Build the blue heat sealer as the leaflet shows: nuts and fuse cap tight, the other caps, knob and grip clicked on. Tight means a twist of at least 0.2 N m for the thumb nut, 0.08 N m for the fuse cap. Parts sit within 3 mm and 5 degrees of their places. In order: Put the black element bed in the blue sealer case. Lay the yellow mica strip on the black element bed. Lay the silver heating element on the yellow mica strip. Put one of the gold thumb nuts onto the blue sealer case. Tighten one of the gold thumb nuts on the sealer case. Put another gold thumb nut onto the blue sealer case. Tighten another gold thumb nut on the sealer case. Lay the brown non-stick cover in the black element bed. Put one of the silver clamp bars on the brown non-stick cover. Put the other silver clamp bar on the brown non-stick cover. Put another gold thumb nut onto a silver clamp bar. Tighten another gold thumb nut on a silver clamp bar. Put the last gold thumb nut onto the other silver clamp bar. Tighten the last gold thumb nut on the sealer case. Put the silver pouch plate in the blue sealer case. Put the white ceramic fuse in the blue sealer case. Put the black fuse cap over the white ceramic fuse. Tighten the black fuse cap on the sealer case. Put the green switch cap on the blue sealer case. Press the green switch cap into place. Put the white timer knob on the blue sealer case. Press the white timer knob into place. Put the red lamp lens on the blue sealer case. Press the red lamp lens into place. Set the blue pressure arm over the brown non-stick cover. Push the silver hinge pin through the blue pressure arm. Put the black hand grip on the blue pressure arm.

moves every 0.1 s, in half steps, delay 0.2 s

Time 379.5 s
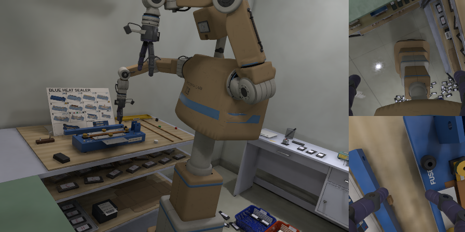C514 R421618627500600500539500408051t500466646i500533647e467520633 L472517467500600500461500592126t500575646i500426647e533452450

B541486538
B543485541
B546484544
B546484543
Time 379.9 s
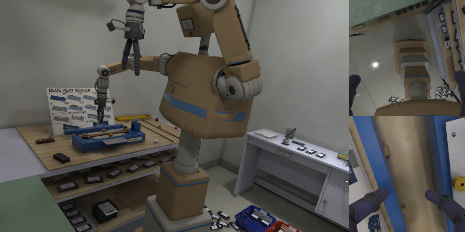C514 R391618611500600499549500413051t500466646i500533647e436520622 L460516458500600500451500587126t500575646i500426647e522451447

B546484543
B543485541
B540486538
B537487535
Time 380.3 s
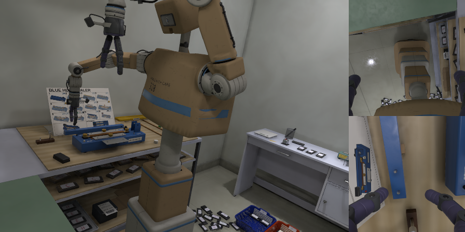C514 R359618589500600500560500420051t500466646i500533647e403520606 L447517445500600500440500580126t500575646i500426647e511451443

B532489530
B527491525
B520493519
B514495513
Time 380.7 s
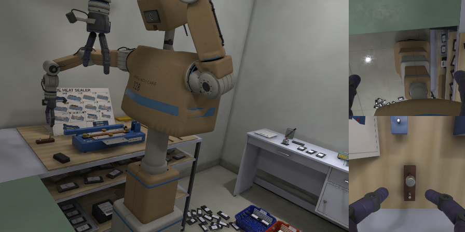C514 R339618570500600500567500426051t500466646i500533647e381520592 L439517435500600500433500574126t500575646i500426647e503451439

B506498506
hold
hold
hold
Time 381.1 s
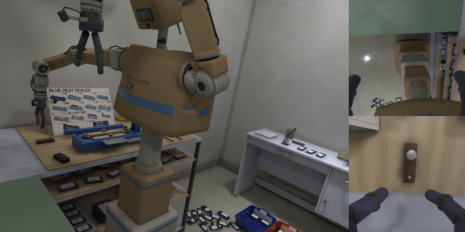C514 R334618565500600500569500427051t500466646i500533647e376520588 L438516433500600500431500573126t500575646i500426647e502451438

hold
hold
hold
hold
